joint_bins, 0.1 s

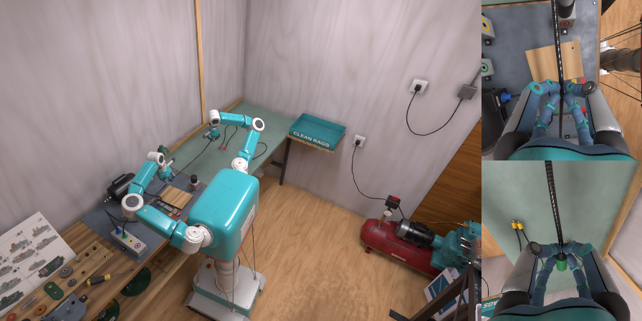R joints 97 108 -58 123 108 -108 96, 324 -445 1133, 19 -22 -96, 52 -81 29, 14, tips 0 -10 121, 10 0 122, 0 17 124, -18 0 123. L joints 107 30 -68 86 -67 84 -67, 402 -48 1065, -8 -26 -96, -85 -49 20, 9, tips 0 12 122, 12 0 122, 0 -11 122, -11 0 122. Torso joints 385. Base. Camera -404 854 2226, 28 -70 -65, -92 -40 4

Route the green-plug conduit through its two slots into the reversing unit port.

126 120 127 129 129 129 136 0 128 128 128 128 128 128 128 128 128 128 128 128 124 123 127 118 130 141 96 0 128 128 128 128 128 128 128 128 128 128 128 128 128 128 128 128
